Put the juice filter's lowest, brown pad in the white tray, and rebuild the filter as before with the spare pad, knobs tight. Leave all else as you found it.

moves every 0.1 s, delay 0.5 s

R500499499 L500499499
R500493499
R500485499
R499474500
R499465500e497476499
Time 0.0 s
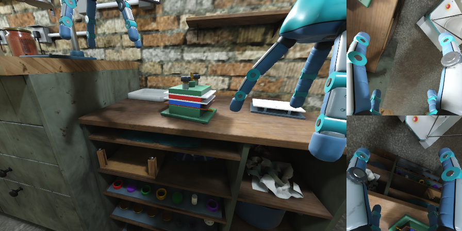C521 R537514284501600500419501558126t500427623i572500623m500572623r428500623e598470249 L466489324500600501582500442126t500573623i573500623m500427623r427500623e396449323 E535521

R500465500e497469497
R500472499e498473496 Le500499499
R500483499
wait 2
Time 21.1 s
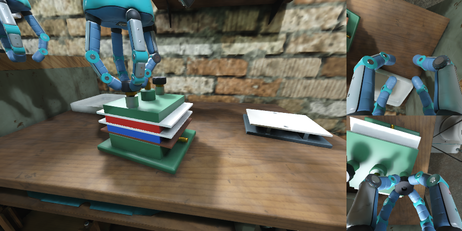C522 R483507302500600500434500425023t500482622i518500622m500519622r481500622e553459288 L424496318500600500442500419041t500527623i527500623m500473623r473500623e366455277 E510522

R499498499500439500500t500499500i499500500m500499500r500500501
R500496499500466500500t500498500i501500500m500501500r498500500
R500494499500514500500t500497500i502500500m500502500r497500500e502493499
R500492499500548500500t500497499i503500499m500503499r497500499
R500491499500559500500t500492500i508500500m500508500r492500500
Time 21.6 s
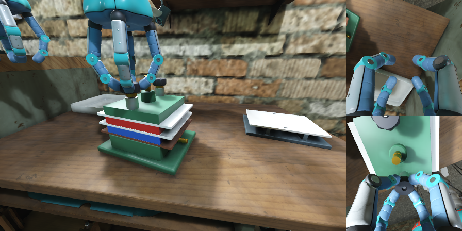C522 R483508303500600500539500408023t500482622i518500622m500519622r481500622e553463288 L424498318500600500442500419041t500527623i527500623m500473623r473500623e366455277 E510522

R500494499500561500500t500490501i510500501m500510501r491500501
R500497499500561500500t500492501m500508501r492500501e501492499
R500498499500560500500t500502501i499500501m500499501r501500501
R500498500500560500500t500504500m500496500
R500499499500560500500m500496500
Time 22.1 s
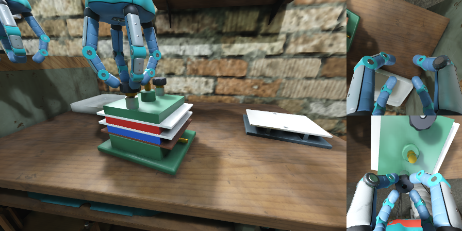C522 R483506302500600500536500407031t500478622i522500622m500522622r478500622e553461288 L424498318500600500442500419041t500527623i527500623m500473623r473500623e366455277 E510522

R500499499500560500500e499494499
R500499499500561500500
R500499499500561500500e501492498
R500499499499560500500
R500498500500561500500
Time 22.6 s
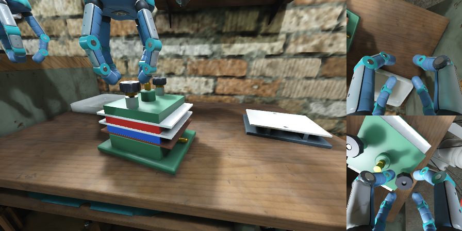C522 R483505302500600500432500427040t500473623i527500623m500527623r473500623e553458288 L424497318500600500442500419041t500527623i527500623m500473623r473500623e366455277 E510522

R500498500500560500500e500492498
R500499499500560500500
R500499499500560500500
R500499499500560500500e500490497
R500498499500559501500
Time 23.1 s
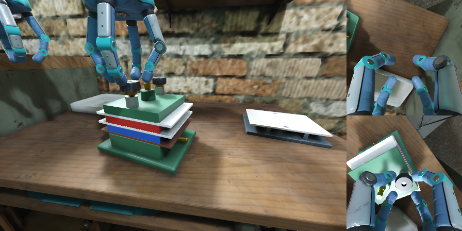C522 R483504302500600500405500530039t500474623i525500623m500526623r474500623e553454287 L424497318500600500442500419041t500527623i527500623m500473623r473500623e366455277 E510522

R500498499500560500500
R500500499500561500500e498489496
R500503500500561500500
R500504499500560500500t500505500i495500500m500495500r506500500
R500505499500560500500
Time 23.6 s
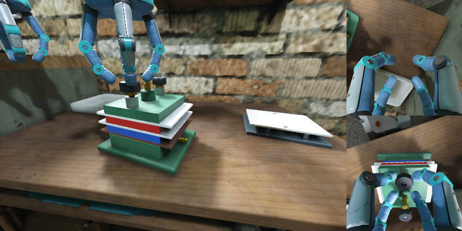C522 R483505302500600500486500599039t500474623i525500623m500526623r474500623e553449285 L424497318500600500442500419041t500527623i527500623m500473623r473500623e366455277 E510522

R500504499500547500500t500505500i495500500m500495500r506500500
R500501499500524500500t500504499i495500498m500494498r506500498
R500499500t500514493i480500490m500480490r520500489
Rt500522487i468500480m500469480r532500479
Ri469500480m500470480
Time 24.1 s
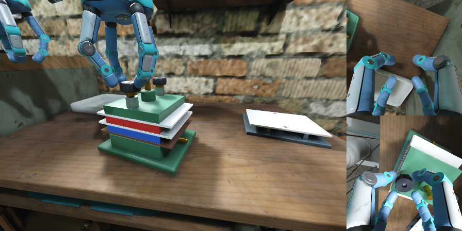C522 R483507302500600500583500556034t500476623i523500623m500524623r477500624e551445284 L424497318500600500442500419041t500527623i527500623m500473623r473500623e366455277 E510522

Rt500516492i476500487m500477487r524500486
R500498499501496500500t500516491i476500486m500477486r525500485
R500498499501475500500m500476486
R500499499500452500500i475500485
R500499500500442500500
